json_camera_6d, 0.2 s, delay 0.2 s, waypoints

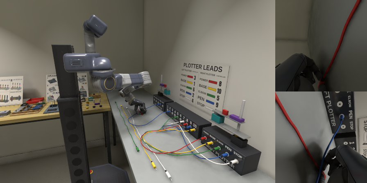R 37 191 1131, 21 92 -33, 96 -12 25, 0, tips 17 36 105, 19 59 107, 7 44 67, -10 40 59, -21 40 54. L -177 -4 1833, -16 56 81, -95 13 -28, 2, tips 18 -33 106, 19 -55 108, 6 -43 72, -10 -40 64, -21 -39 58. Base. Camera 486, -1 -96 -27
{"right": {"position": [0.037, 0.191, 1.131], "rotation": [-0.192, 0.373, 0.908, 0.959, -0.125, 0.254], "gripper": 0.000, "thumb": [0.017, 0.036, 0.105], "index": [0.019, 0.059, 0.107], "middle": [0.007, 0.044, 0.067], "ring": [-0.010, 0.040, 0.059], "little": [-0.021, 0.040, 0.054]}, "left": {"position": [-0.177, -0.004, 1.833], "rotation": [0.258, 0.821, -0.509, -0.952, 0.126, -0.279], "gripper": 0.002, "thumb": [0.018, -0.033, 0.106], "index": [0.019, -0.055, 0.108], "middle": [0.006, -0.043, 0.072], "ring": [-0.010, -0.040, 0.064], "little": [-0.021, -0.039, 0.058]}, "base": [0.000, 0.000, 0.000]}

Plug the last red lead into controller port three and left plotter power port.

{"right": {"position": [0.038, 0.188, 1.124], "rotation": [-0.187, 0.368, 0.911, 0.962, -0.117, 0.245], "gripper": 0.001, "thumb": [0.020, 0.054, 0.095], "index": [0.022, 0.040, 0.096], "middle": [0.007, 0.044, 0.064], "ring": [-0.010, 0.041, 0.058], "little": [-0.021, 0.041, 0.052]}, "left": {"position": [-0.174, -0.005, 1.826], "rotation": [0.255, 0.823, -0.508, -0.952, 0.122, -0.281], "gripper": 0.000, "thumb": [0.020, -0.052, 0.095], "index": [0.023, -0.037, 0.094], "middle": [0.006, -0.043, 0.069], "ring": [-0.010, -0.040, 0.060], "little": [-0.021, -0.040, 0.054]}, "base": [0.000, 0.000, 0.000]}
